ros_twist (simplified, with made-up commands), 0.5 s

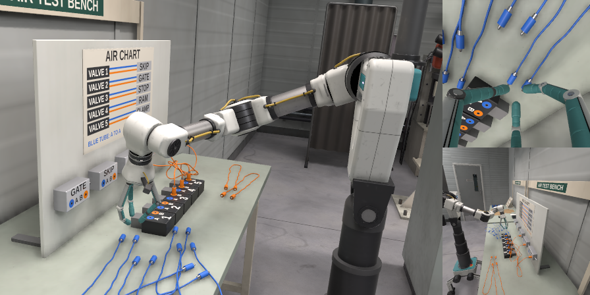R 614 12 85, 18 -26 -95, 97 20 13, 26, tips 0 -20 199, 17 10 199, -17 9 200. Base. Camera 153 1034 607, 21 -94 -26, -97 -23 7

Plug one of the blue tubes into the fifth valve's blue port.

twist: {linear: {x: -0.001, y: 0.000, z: -0.059}, angular: {x: 0.00, y: 0.00, z: 0.02}}
gripper: {position: 0.026}
thumb: {thumb_x: 0.000, thumb_y: 0.000, thumb_z: 0.000}
index: {index_x: 0.000, index_y: 0.000, index_z: 0.000}
middle: {middle_x: 0.000, middle_y: 0.000, middle_z: 0.000}
cmd_vel: {linear: {x: 0.000, y: 0.000}, angular: {z: 0.000}}
